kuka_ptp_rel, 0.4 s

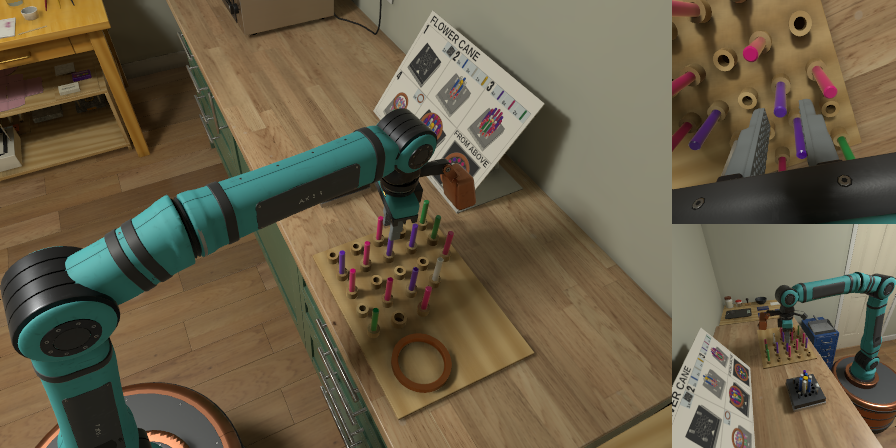R joints -18 7 85 0 88 18, 700 207 111, 0 1 -100, 0 100 1, 28. Camera 444 -363 861, 15 62 -77, 97 -24 0

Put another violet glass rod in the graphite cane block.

PTP_REL {A1 0.16, A2 -0.01, A3 0.48, A4 0.00, A5 -0.48, A6 -0.16}
